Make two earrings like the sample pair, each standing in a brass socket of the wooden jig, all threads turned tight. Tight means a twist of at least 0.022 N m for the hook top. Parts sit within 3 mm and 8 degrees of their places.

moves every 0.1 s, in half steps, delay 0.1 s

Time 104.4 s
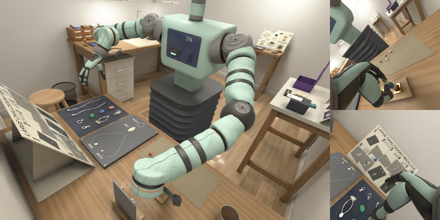C534 R430590426500600500431500428081t513490603i518589604m503590605e418559511 L510631330499600501460500408001t514472590i516452591m506463553e557565345

L503496503499540499500
L503496500499520499500
hold
L501498501500500500500
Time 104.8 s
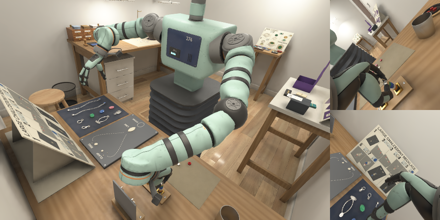C534 R430590426500600500431500428081t513490603i518589604m503590605e418559511 L511631330500600500431500427001t514472590i516452591m506463553e553564346

hold
Lt502495498m500499499
Lt501498499i500503499
L503496503500498500500t499500500i500500501m500501500
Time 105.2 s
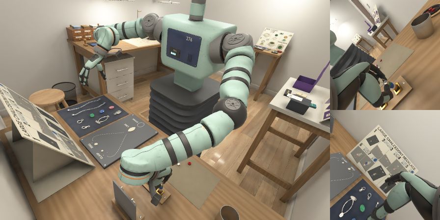C534 R430590426500600500431500428081t513490603i518589604m503590605e418559511 L511631330500600500432500427002t515472590i516452591m506462553e553564346

L501496501500496500500t499501500i500499500m500501501
L501498501500496500500t499502500i500498500
L501498501500490500500t500502500i500498499
L501496501500480500500t500503500i500496500
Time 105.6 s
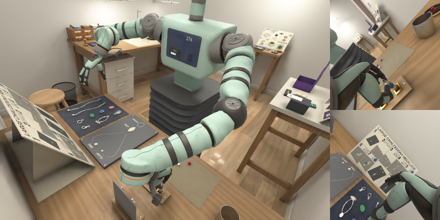C534 R430590426500600500431500428081t513490603i518589604m503590605e418559511 L511631330500600500433500426004t514474590i516451592m506463553e553564346

L501496501500460500500t500504500i499494500m500500503
L501498501500436500500t501502500m500500505
L503498500499414501500m500501506
L503496500499400501500m500500505
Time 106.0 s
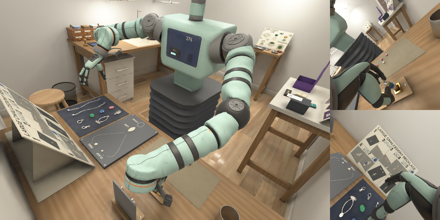C534 R430590426500600500431500428081t513490603i518589604m503590605e418559511 L510631330500600500459500409010t514478590i515445592m506463556e556564345

L501496499501394501500m500500504
L501496499501392501500e590500493
L501496499500390503500
L501498499500390503500
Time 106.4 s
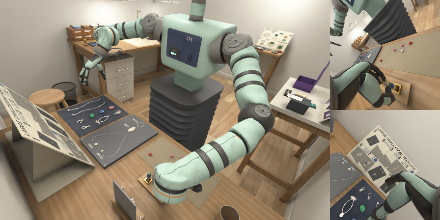C534 R430590426500600500431500428081t513490603i518589604m503590605e418559511 L510631329501600500536499407010t515477590i515444592m506463562e574565343

L503498500500392503500
L504496499499392501500e576468505
L503496500499400501500
L503496503500412503500
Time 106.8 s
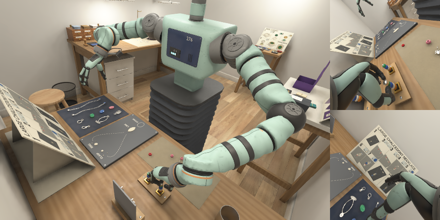C534 R430590426500600500431500428081t513490603i518589604m503590605e418559511 L511631329502600499593498464010t515477590i515444592m506463562e593561344

L501496504500420503500e524486504
L499498507500420503500e527538521
L501498504499412501500e524572532
L504496499496402501500
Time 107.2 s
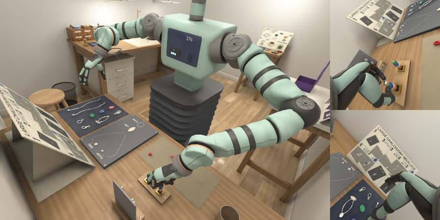C534 R430590426500600500431500427081t513490603i518589604m503590605e418559511 L511631329501600501596498527010t515477590i515444592m506463562e600559346

L504496499496394501500
L503496500497392500500
L501496501496390499500
L501496504497396497500
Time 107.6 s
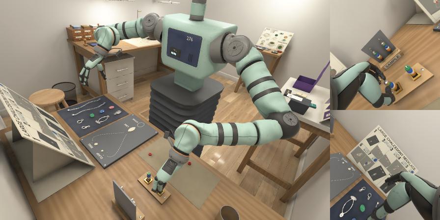C534 R430590426500600500431500428081t513490603i518589604m503590605e418559511 L511631329499600502540499592010t515477590i515444592m506463562e594580353

L501496504497408497500
L501498504497428497500e432552532
L501498504497452497500
L501498504499474496500
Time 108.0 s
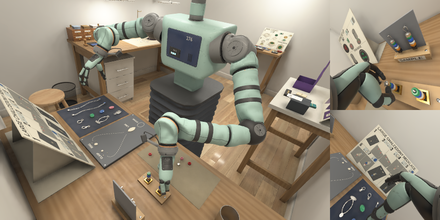C534 R430590426500600500431500428081t513490603i518589604m503590605e418559511 L511631329499600500483499598010t515477590i515444592m506463562e583590359

L503498503500490497500
hold
hold
hold
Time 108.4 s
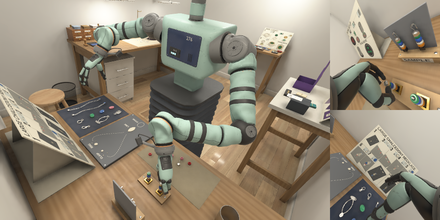C534 R430590426500600500431500428081t513490603i518589604m503590605e418559511 L511631329500600500471500596010t515477590i515444592m506463562e579593361

L501498501500502500500t500495501i500505500
hold
L501496501500502500500i501505500
L501496501500504500500t500498500i501505500
Li501505500
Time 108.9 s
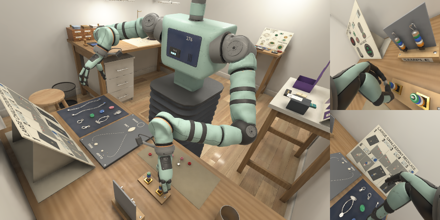C534 R430590426500600500431500428081t513490603i518589604m503590605e418559511 L511631329500600500472500596004t515473591i515449592m506463562e579592361

L501498501500504500500t500502500i500501500
L501498501500514500500t500498497i500504497m500500499
L501498501500528500500t501491494i501508494m500500497
L501496499500550500500t501487493i502511493
